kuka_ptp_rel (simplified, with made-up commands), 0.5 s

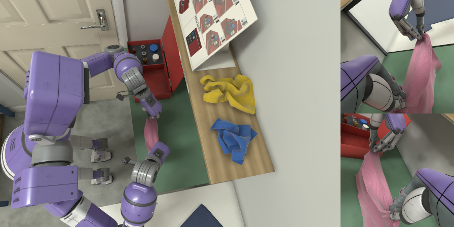R joints 78 46 -34 132 72 -91 17, 420 -103 224, 0 0 -100, 65 76 0, 0, tips 15 42 125, 22 53 127, 4 49 126, -12 47 122. L joints 82 42 -39 133 68 -92 25, 417 74 224, 0 0 -100, -68 73 0, 0, tips 16 -38 126, 22 -51 126, 7 -51 126, -13 -47 122. Torso joints 418. Base. Camera 364 -247 1113, 15 34 -93, 98 -15 11

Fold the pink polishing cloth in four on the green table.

R: PTP_REL {A1 -3.29, A2 -2.31, A3 -3.48, A4 -9.16, A5 -5.73, A6 6.04, A7 -8.06}
L: PTP_REL {A1 -4.07, A2 -0.98, A3 -2.96, A4 -9.00, A5 -5.46, A6 7.06, A7 -8.46}
